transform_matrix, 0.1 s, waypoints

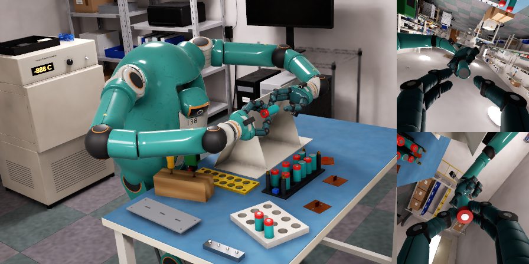R 476 -151 297, 21 98 0, -56 12 82, 16, tips 0 -16 145, 12 16 146, -12 18 147. L 492 -64 301, -20 -98 0, 95 -19 -26, 33, tips 0 26 145, 12 -25 146, -12 -25 146. Base. Camera 1053 -1454 793, -50 79 -35, 86 50 -8
right matrix: -0.801 -0.561 0.210 0.476 0.172 0.120 0.978 -0.151 -0.574 0.819 0.000 0.297; gripper: 0.016; thumb: 0.000 -0.016 0.145; index: 0.012 0.016 0.146; middle: -0.012 0.018 0.147
left matrix: -0.250 0.948 -0.196 0.492 0.050 -0.189 -0.981 -0.064 -0.967 -0.255 0.000 0.301; gripper: 0.033; thumb: 0.000 0.026 0.145; index: 0.012 -0.025 0.146; middle: -0.012 -0.025 0.146
base: 0.000 0.000 0.000

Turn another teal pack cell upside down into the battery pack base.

right matrix: -0.804 -0.558 0.208 0.476 0.162 0.130 0.978 -0.151 -0.572 0.820 -0.014 0.296; gripper: 0.002; thumb: 0.000 0.001 0.137; index: 0.012 0.003 0.142; middle: -0.012 0.004 0.142
left matrix: -0.244 0.950 -0.196 0.492 0.056 -0.188 -0.981 -0.075 -0.968 -0.250 -0.007 0.298; middle: -0.012 -0.024 0.146
